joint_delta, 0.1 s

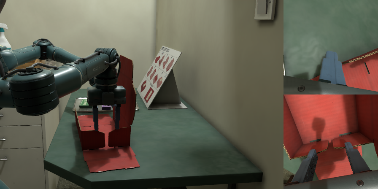R joints 95 28 -85 92 95 -97 -35, 479 -100 878, 0 0 -100, 99 15 0, 53. L joints 111 66 -119 113 -95 37 -149, 522 232 842, 53 -39 -75, -38 -90 20, 0. Torso joints 244. Base. Camera 467 -985 1185, 13 96 -23, 99 -13 1

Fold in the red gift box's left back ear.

R489501493501495508499502 L479453508477471479536500 B500500500
